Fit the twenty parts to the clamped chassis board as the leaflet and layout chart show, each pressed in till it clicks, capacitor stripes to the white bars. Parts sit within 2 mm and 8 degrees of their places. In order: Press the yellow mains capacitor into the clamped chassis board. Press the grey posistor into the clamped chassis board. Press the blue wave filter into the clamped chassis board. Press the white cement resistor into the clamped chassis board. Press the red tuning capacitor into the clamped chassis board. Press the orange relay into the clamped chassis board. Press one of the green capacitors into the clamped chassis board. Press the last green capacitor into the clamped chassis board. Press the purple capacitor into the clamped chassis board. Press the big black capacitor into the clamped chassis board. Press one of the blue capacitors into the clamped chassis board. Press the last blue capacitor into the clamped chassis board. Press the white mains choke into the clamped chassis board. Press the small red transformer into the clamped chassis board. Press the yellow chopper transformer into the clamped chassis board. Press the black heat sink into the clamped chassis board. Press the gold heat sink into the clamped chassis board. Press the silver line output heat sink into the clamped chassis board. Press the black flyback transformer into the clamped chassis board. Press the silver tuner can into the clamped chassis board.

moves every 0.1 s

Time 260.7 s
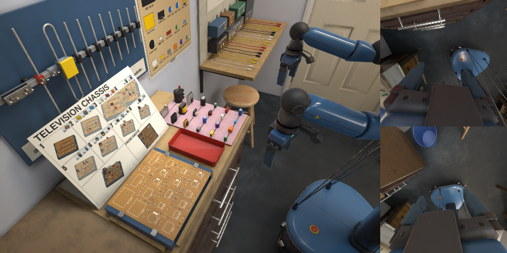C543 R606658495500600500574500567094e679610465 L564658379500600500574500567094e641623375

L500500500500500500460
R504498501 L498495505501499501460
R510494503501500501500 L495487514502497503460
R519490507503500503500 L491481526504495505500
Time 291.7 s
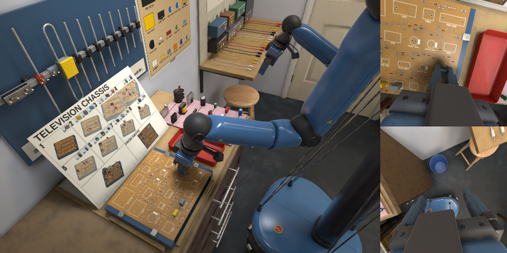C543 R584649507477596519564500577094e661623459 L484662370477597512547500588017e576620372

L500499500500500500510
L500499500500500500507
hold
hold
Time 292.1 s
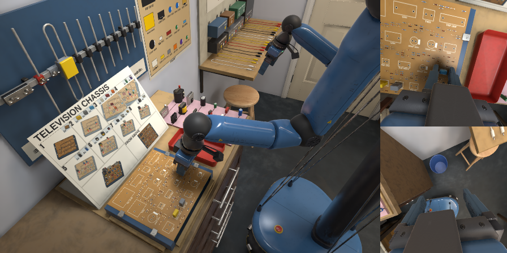C543 R583649507477596519564500577094e661622459 L484661370477597512547500588026e576620372

hold
L500496499
L500492499
L500488500
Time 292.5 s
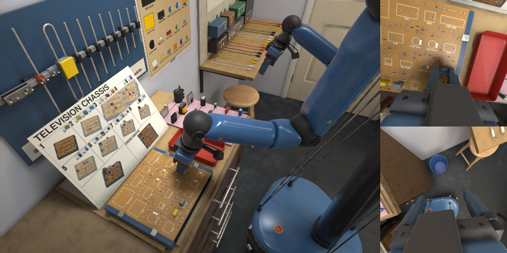C543 R583649507477596519564500577094e661622459 L484659370477597512547500588024e575620372

L501485501
L503486506
L507491513
L512496522
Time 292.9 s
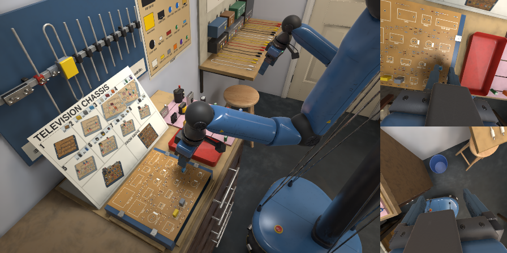C543 R583649507477596519564500577094e661622459 L486654373477597512547500588024e575620373

L515499530
L519499537
L522500542
L523500544
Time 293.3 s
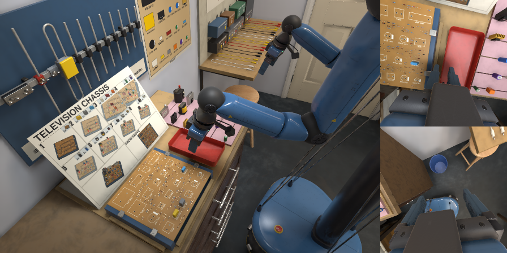C543 R584649507477596519564500577094e661622459 L496654391477597511547501588024e584622376

L523500545
L523500545
L523500545
L523500545
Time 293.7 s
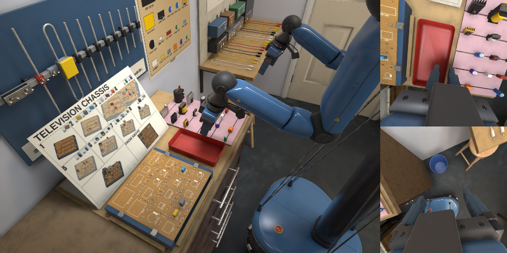C543 R583649507477596519564500577094e661622459 L506654410477597511547501588024e590622376

L523500545
L523503545
L523506544
L521509541
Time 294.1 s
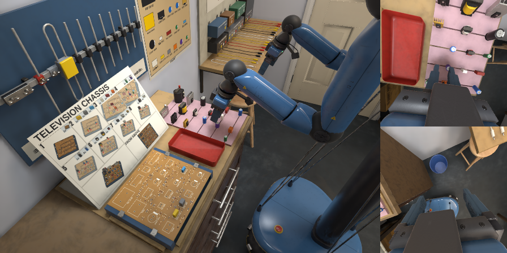C543 R584649507477596519564500577094e661622459 L516655427477597511547501588024e592623377

L519511538
L515512530
L511512522
L507509514
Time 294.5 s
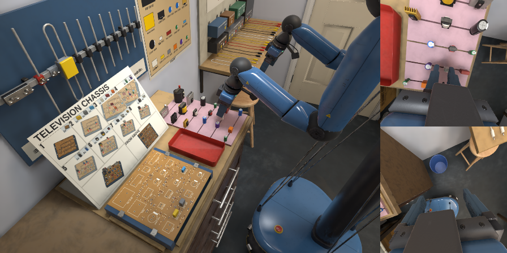C543 R583649507477596519564500577094e661622459 L524661441477597511547501588024e592622378

L504506508
hold
hold
L500500500
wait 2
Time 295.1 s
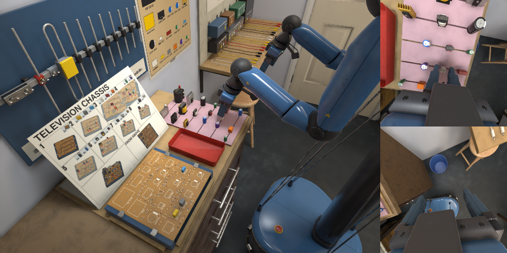C543 R583649507477596519564500577094e661622459 L524662442477597512547500588024e591622379

L501503500
L501507500
L500510500
L500512500501500500500
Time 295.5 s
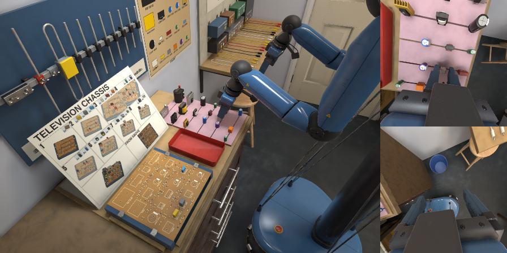C543 R584649507477596519564500577094e661622459 L524665442477597512547500588024e592622378

L500511500
L500508500
hold
hold
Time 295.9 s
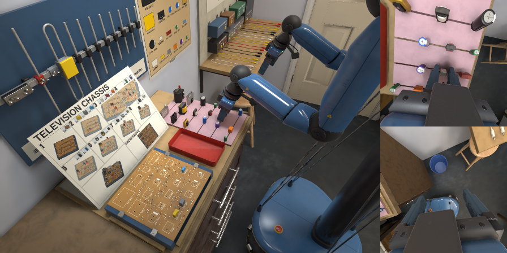C543 R583649507477596519564500577094e661622459 L524668442477597513547500588024e592623378

L500500500
hold
L500500499500500500476
hold
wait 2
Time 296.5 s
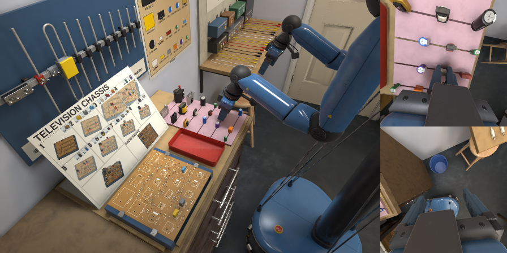C543 R583649507477596519564500577094e661622459 L524668442477597513547500588013e593623378

hold
hold
L500499500
L500494500
L500488499
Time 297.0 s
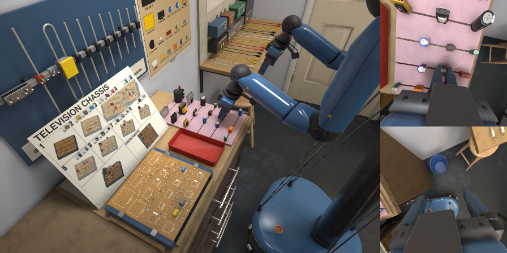C543 R583649507477596519564500577094e661622459 L524667442477597513547500588013e592623378

L497479495
L494473488
L489472478
L484475470
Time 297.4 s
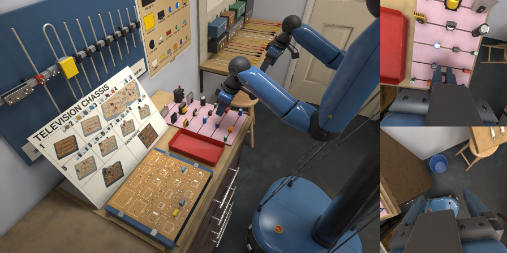C543 R584649508477596519564500577094e661622459 L520656435477597513547499588013e592622378

L480480462
L478486456
L477493454
L477498454
